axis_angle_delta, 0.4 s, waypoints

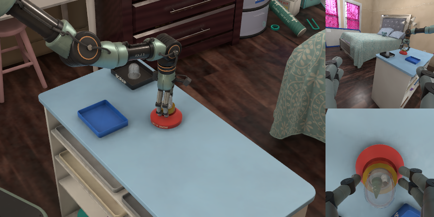R 486 -536 59, 0 0 -100, -97 -25 0, 66, tips 0 -43 145, 12 41 147, -12 41 146. L 495 356 225, 39 -92 -7, -91 -39 9, 126, tips 0 75 145, 12 -74 147, -12 -74 147. Base. Camera -797 -1260 1201, 68 39 -62, 50 -86 1

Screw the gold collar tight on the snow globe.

right position: 0.1 0.0 0.0; rotation: 0.00 0.00 1.00 49.9; gripper: 6.8; thumb: 0.0 0.0 0.0; index: 0.0 0.0 0.0; middle: 0.0 0.0 0.0
left position: 0.0 0.0 0.0
base: 0.0 0.0 0.0
